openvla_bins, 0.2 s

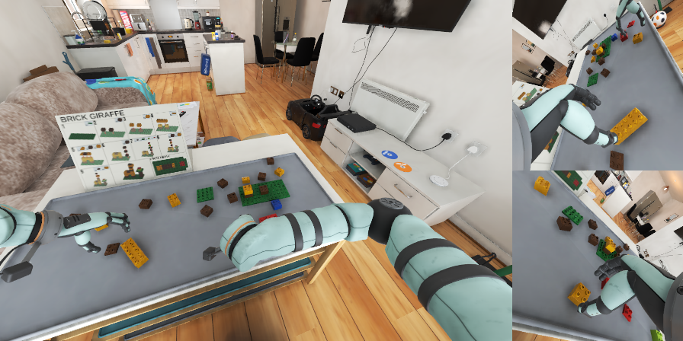R -32 194 504, 0 73 68, 0 -68 73, 55, tips 13 5 105, 18 73 106, 3 74 105. L -370 173 442, 0 73 69, -61 55 -58, 56, tips 13 -5 105, 18 -73 105, 4 -73 105. Base. Head 0 31. Camera 552, 0 -73 -68

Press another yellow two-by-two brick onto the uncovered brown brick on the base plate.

128 128 128 128 128 128 176 128 128 128 128 128 128 128 128 128 128 128 128 128 128 128 175 128 128 128 128 128 128 128 128 128 128 128 128 128 128
